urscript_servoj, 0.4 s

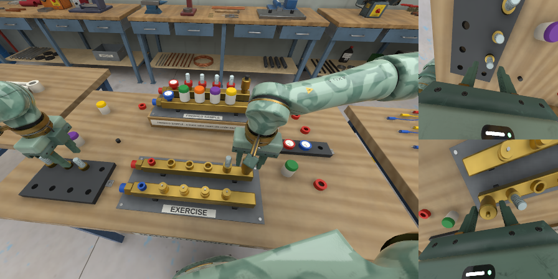R joints 105 50 -109 133 -121 92 -101, 349 -189 981, 0 0 -100, 41 91 0, 48. L joints 90 55 -90 93 118 -103 -35, 505 333 973, 0 1 -100, 97 -25 0, 43. Torso joints 349. Base. Head -14 50. Camera 137 -18 1381, 62 -15 -77, -24 -97 0
servoj([1.8411, 0.8716, -1.9015, 2.3130, -2.1191, 1.6124, -1.7691]) # right
rq_move(143) # right
servoj([1.5773, 0.9680, -1.5734, 1.6182, 2.0634, -1.8005, -0.6113]) # left
rq_move(156) # left
set_torso([0.349])
set_base([0.000, 0.000, 0.0000])
set_head([-0.2406, 0.8714])

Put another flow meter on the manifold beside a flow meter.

servoj([1.8745, 0.8639, -1.9388, 2.3131, -2.0982, 1.5785, -2.0722]) # right
rq_move(185) # right
servoj([1.5770, 0.9684, -1.5731, 1.6178, 2.0634, -1.8001, -0.6124]) # left
set_base([0.000, 0.000, -0.0001])
